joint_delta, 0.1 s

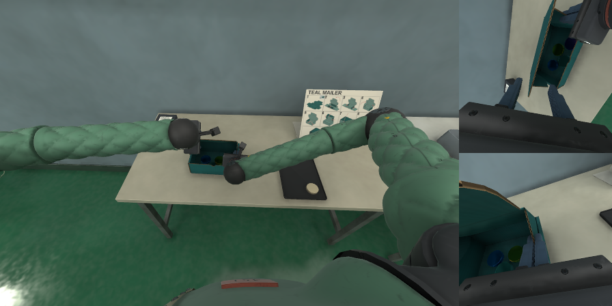R joints 70 43 -110 124 -2 -94 115, 686 -169 913, 85 -24 -47, -30 -95 -4, 2. L joints 77 36 -93 130 33 -82 -7, 662 -3 1061, 65 -16 -75, -72 18 -67, 50. Torso joints 796. Base. Head -12 48. Camera 141 -18 1553, 65 -14 -75, -21 -98 0

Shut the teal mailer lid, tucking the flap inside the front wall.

R500500500500500501502499 L499499500498499501500500 B500500500
